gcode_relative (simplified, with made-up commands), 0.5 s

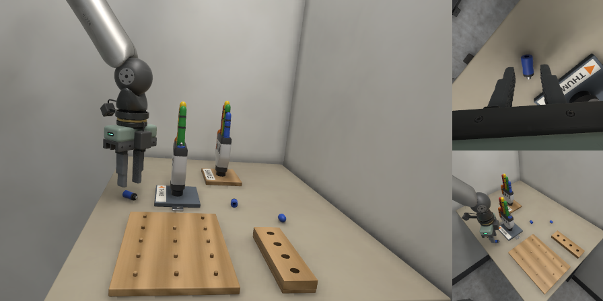R 497 65 46, 0 0 -100, 64 77 0, 32. Base. Camera 577 -678 281, 17 96 -20, 98 -15 10

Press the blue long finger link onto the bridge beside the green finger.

G91 G1 X-0.1 Y-0.3 Z-28.6
